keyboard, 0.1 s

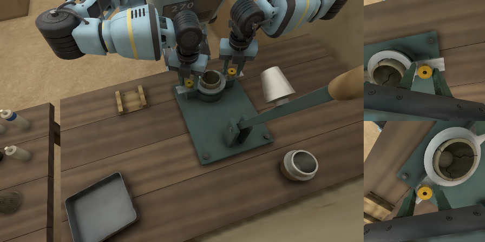R 5 525 437, 1 100 0, 95 -1 -30, 39. L 161 523 487, 0 100 1, 99 0 -11, 38. Base. Camera 602, -3 88 48, 100 4 0

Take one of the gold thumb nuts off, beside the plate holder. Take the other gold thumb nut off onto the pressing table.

R> s1 e12 L> e12
